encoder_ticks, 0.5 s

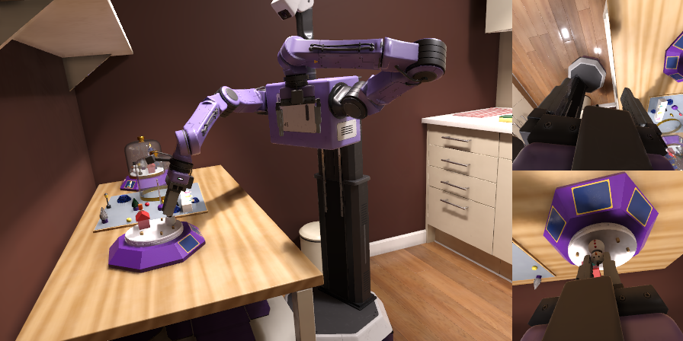R joints 102 -16 38 37 -42 -69 -95, 692 8 109, 40 -13 -91, 31 95 0, 22. L joints 149 68 57 128 79 119 -120, 361 250 303, 0 0 -100, 71 -71 0, 94. Torso joints 759. Base. Camera 1094 992 459, -59 -77 -24, -78 62 -10
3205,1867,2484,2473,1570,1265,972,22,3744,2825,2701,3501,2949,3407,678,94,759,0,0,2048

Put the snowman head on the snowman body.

3198,1864,2481,2466,1568,1268,971,32,3744,2824,2701,3500,2949,3406,678,94,759,0,0,2048
